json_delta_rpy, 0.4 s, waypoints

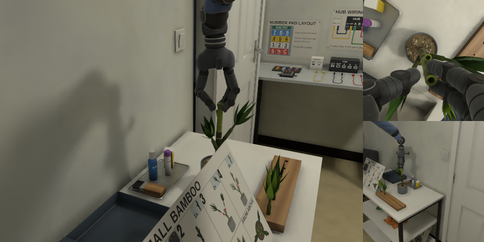R 546 -861 295, -7 -2 -100, -100 -2 7, 9, tips 0 -16 176, 15 13 178, -15 19 178. Base. Camera 733 18 613, -8 -92 -39, -100 9 -1

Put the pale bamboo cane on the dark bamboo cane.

{"arm": {"position": {"x": -0.2, "y": 0.0, "z": 0.5}, "grip": 0.19, "thumb": {"thumb_x": 0.0, "thumb_y": -7.2, "thumb_z": 0.9}, "index": {"index_x": 0.0, "index_y": 13.0, "index_z": 0.4}, "middle": {"middle_x": 0.0, "middle_y": 7.5, "middle_z": -0.2}}}
